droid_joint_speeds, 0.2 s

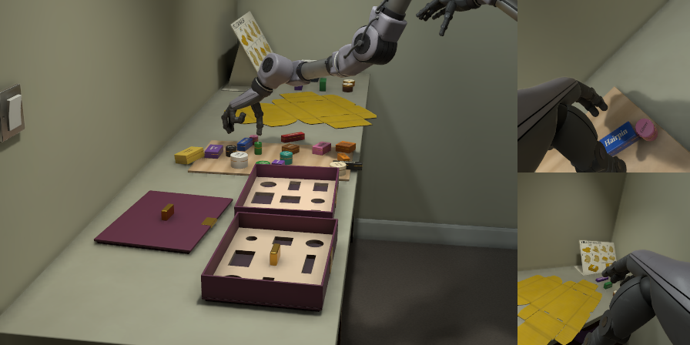R joints -18 10 137 20 -55 21, 431 -227 334, 38 42 -82, 92 -14 36, 96, tips 15 -12 123, 26 105 124, 5 106 125, -16 106 122, -40 102 103. L joints 15 12 57 -12 -42 41, 536 441 65, 0 0 -100, -83 -56 0, 75, tips 15 -2 124, 25 -91 126, 5 -92 125, -11 -40 67, -27 -38 60. Torso joints 648. Base. Camera -1207 1639 676, 77 -55 -33, -58 -81 0

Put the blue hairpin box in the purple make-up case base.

[0.00, 0.00, 0.00, 0.00, 0.00, 0.00, 0.00, 0.000, 0.000, 0.000, 0.000, 0.000, 0.000, 0.000, 0.000, 0.000, 0.000, 0.000, 0.000, 0.000, 0.000, 0.000, 0.00, 0.00, -0.02, -0.01, 0.02, 0.01, 0.41, 0.000, -0.035, 0.000, -0.003, 0.038, -0.001, 0.000, 0.034, 0.000, 0.000, 0.000, 0.000, 0.000, 0.000, 0.000, 0.000, 0.000, 0.000, 0.00]
